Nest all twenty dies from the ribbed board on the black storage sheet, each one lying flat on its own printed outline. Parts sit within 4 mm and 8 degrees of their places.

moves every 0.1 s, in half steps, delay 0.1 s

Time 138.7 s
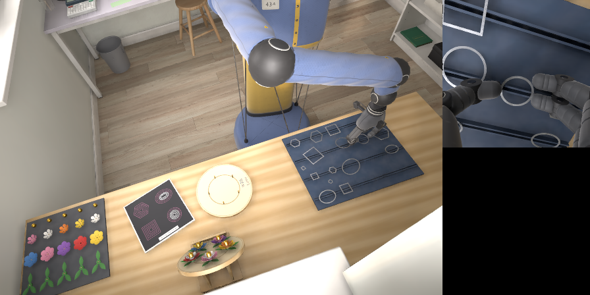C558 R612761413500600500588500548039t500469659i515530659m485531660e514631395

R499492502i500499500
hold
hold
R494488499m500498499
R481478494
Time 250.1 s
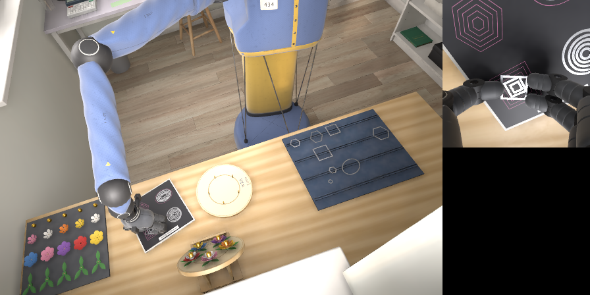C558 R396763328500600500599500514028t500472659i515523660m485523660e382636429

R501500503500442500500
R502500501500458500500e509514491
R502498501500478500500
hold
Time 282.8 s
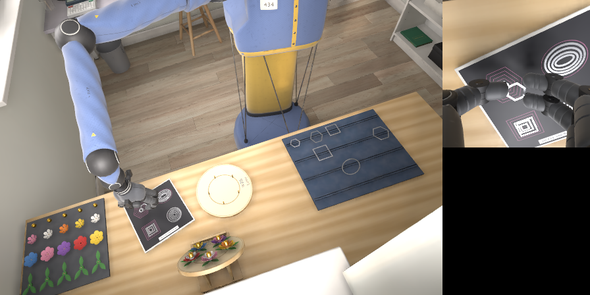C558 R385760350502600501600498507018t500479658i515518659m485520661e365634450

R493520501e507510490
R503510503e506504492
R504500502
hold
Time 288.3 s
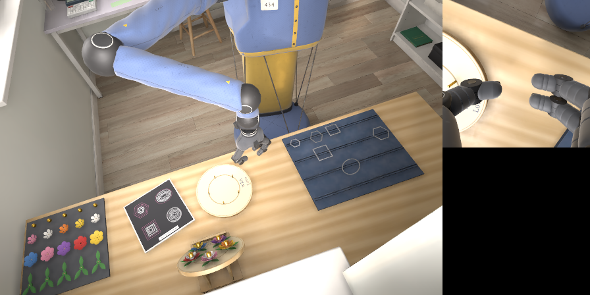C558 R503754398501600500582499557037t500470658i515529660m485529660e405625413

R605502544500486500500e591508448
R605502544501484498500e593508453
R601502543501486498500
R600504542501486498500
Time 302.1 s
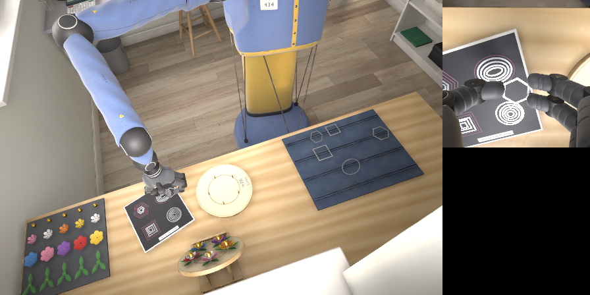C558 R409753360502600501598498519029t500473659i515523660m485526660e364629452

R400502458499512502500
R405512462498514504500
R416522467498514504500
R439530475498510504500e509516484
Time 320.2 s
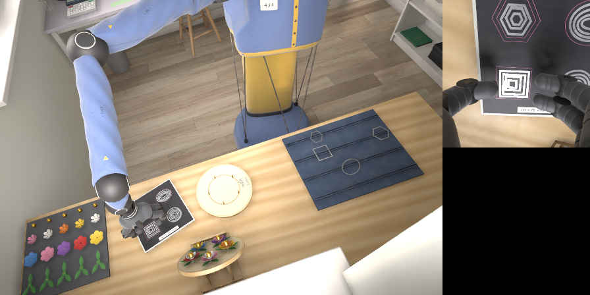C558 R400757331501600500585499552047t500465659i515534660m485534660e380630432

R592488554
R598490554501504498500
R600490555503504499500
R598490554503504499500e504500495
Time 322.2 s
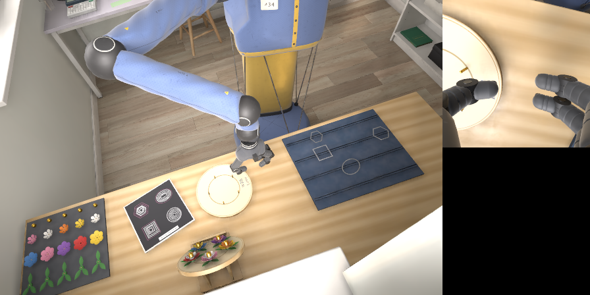C558 R500754385502600501592497539047t500465659i515534660m485534660e403628414

R600500555501504498500
R598500556501504498500e572510462
R597500554501504498500e575506463
R598500554501504498500e586510464
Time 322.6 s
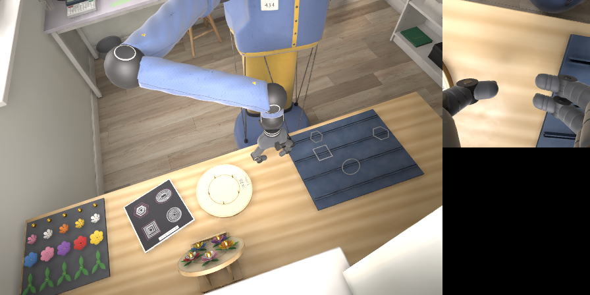C558 R524754397503600501593496536047t500465659i515534660m485534660e423630402

R597500554e587514466
R598500554501504498500e588514469
R598500554e591514472
R598502554501504498500e598516476
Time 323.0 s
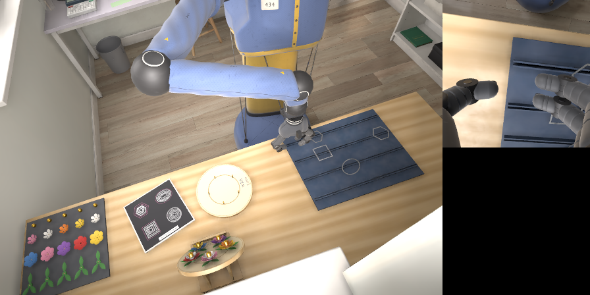C558 R545755408504600501594496533047t500465659i515534660m485534660e444632395

R597500554501504498500e598516480
R593500552501504498500e592516484
R584502548501504498500e584516489
R570504540
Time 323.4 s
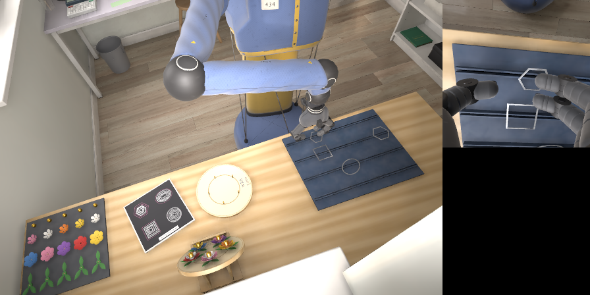C558 R562755418504600502595495531047t500465659i515534660m485534660e460634391

R552504530498502499500
R535508520
R519510511
R507508505
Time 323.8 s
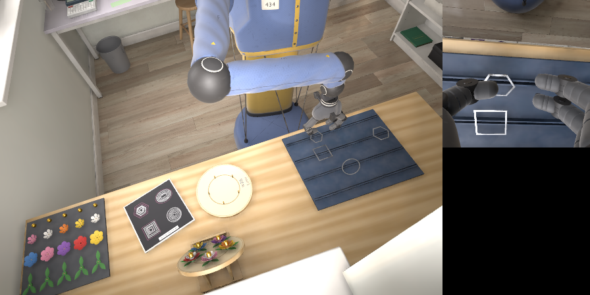C558 R575757424504600501596495529047t500465659i515534660m485534660e475637390

hold
R501498503
hold
hold
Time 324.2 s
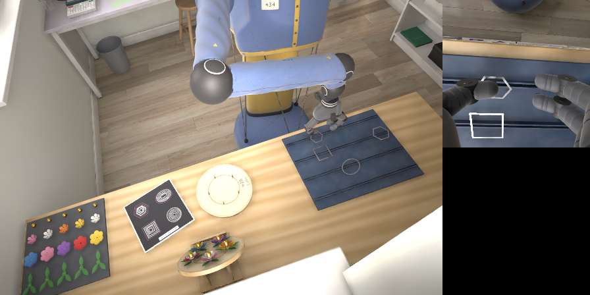C558 R575758425505600501596495529047t500465659i515534660m485534660e475638390

R502508501
R502516501
R502518501
R502514501
hold
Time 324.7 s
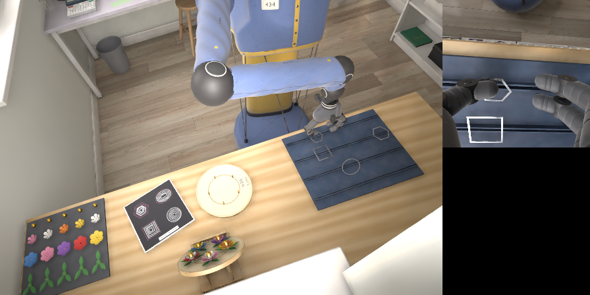C558 R575761424505600501596495529047t500465659i515534660m485534660e475640390

hold
R503498503
hold
hold
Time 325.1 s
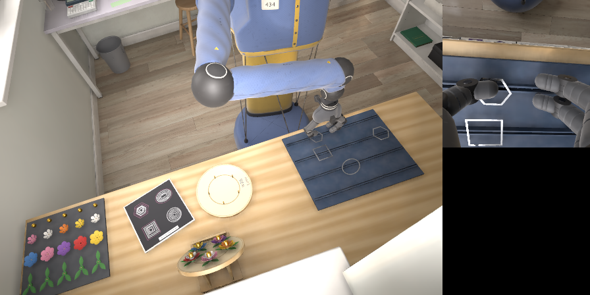C558 R575762424505600501596495529047t500465659i515534660m485534660e475641390

hold
R499500502
hold
hold
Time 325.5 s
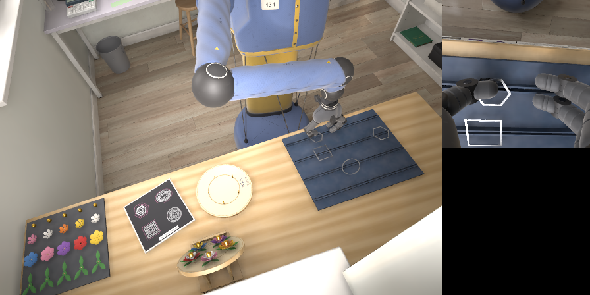C558 R575762424505600501596495529046t500465658i515534660m485534660e475641390

hold
R501498503
R499498506
R500498511
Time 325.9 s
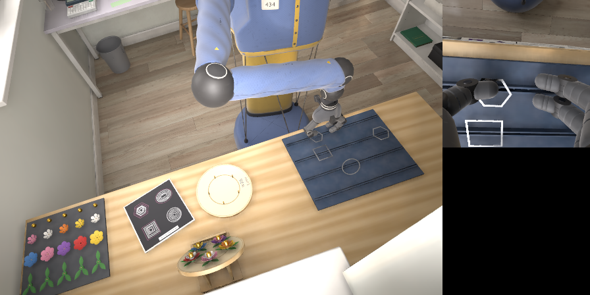C558 R575762424505600501596495529046t500465658i515534660m485534660e475641390

R499498513
R500498511
R499498506
R502498501
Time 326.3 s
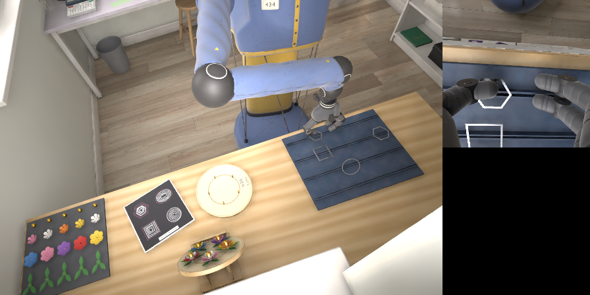C558 R574762426505600501596495529047t500465659i515534660m485534660e475641390

R503498497
R503490497
R502482501
R501484503
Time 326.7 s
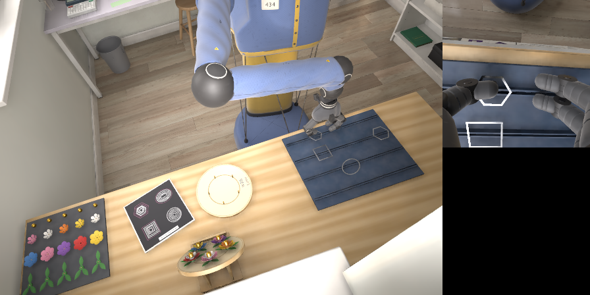C558 R575761426505600501596495529047t500465659i515534660m485534660e475640390

R501492503
hold
hold
R502496501
R502492501
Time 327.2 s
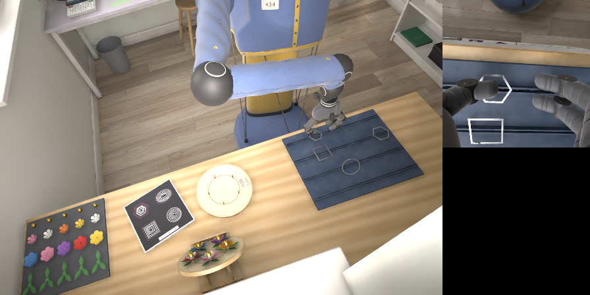C558 R575760426505600501596495529047t500465659i515534660m485534660e475639390

R497490501500494500500
R494492499500484500500e488486501
R485494494499476502500
R480496491500470504500
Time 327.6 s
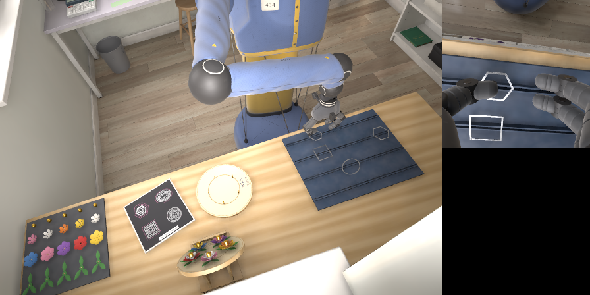C558 R573759425505600502593495536047t500465659i515534660m485534660e474638390

R478496490500466504500
R480500491499466502500
R482498492497466501500
R485498494499466502500
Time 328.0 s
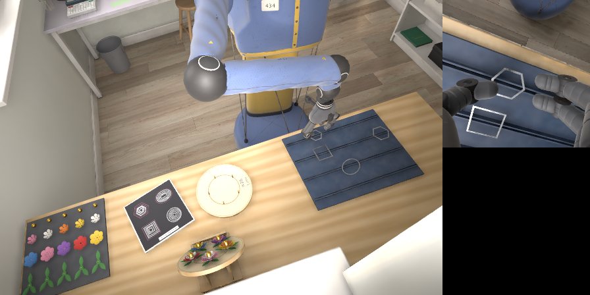C558 R568758423502600502580497560047t500465659i515534660m485534660e470634391

R491500496498472504500
R496504500499480502500
R499504502
R499502502
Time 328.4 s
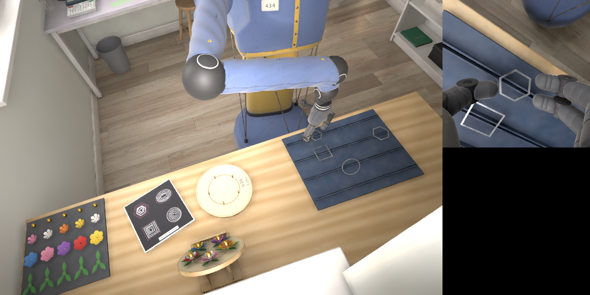C558 R566759422501600502569498572047t500465659i515534660m485534660e470634391

hold
hold
hold
R501508503
R501516503
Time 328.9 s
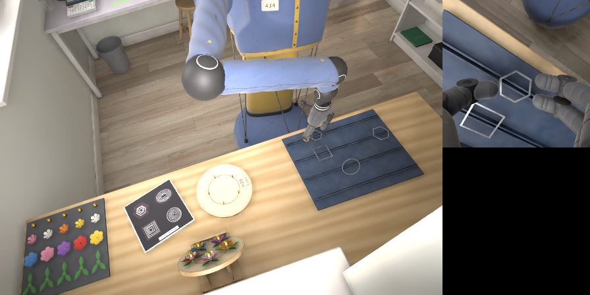C558 R566760422501600502570498572047t500465659i515534660m485534660e470634391

R501516503
R501510503497498501500
hold
R501502503500500500500
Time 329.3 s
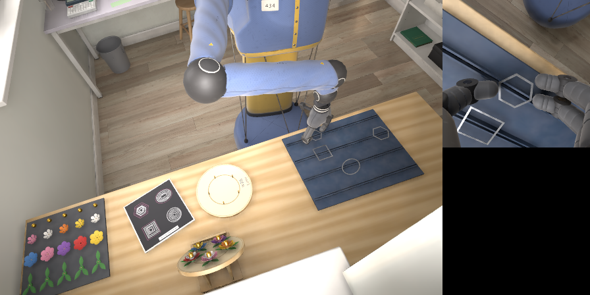C558 R566763422501600501569499572046t500465658i515534660m485534660e471636390

hold
R501500503
Rt500503500i500496500m500497501
Rt500504500i500495500m500496500
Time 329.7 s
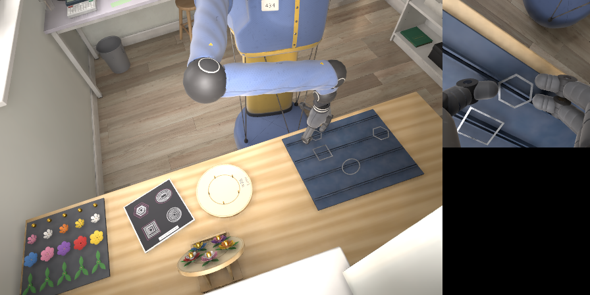C558 R566763422501600501569499572045t500465658i515533660m485533659e471636390

hold
Ri500499500m500500501
Rt500502500m500499500
hold
Rt500502500
R501492503
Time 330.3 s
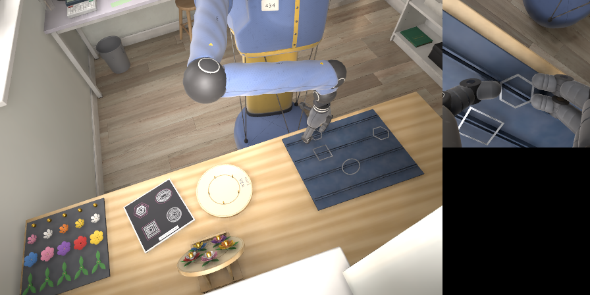C558 R566763422501600501569499572040t500468658i515530660m485532660e471636390

R501484503
R502486501
hold
Ri500499500
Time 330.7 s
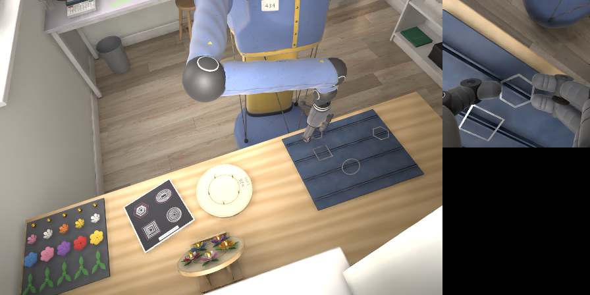C558 R566761422501600501569499572038t500469658i515530660m485531660e470635390

Rt500502500
Rm500499500
Rt500499500
R501496503m500500501
Rt500497500i500502500m500502500
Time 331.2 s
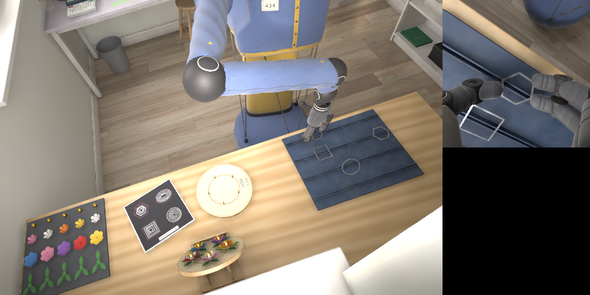C558 R566761422501600501569499572037t500470658i515529660m485530660e470635391

R501494503t500495500i500504500m500503500
R501492503i500505500m500503500
R502490501
R502488501
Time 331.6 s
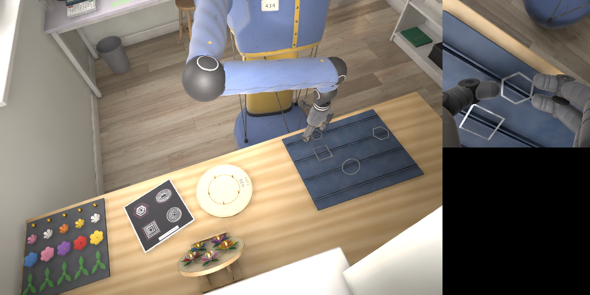C558 R566760422501600501569499572045t500466658i515533660m485533660e470634391

R502490501t500499500m500501500
hold
hold
R503506503500502500500
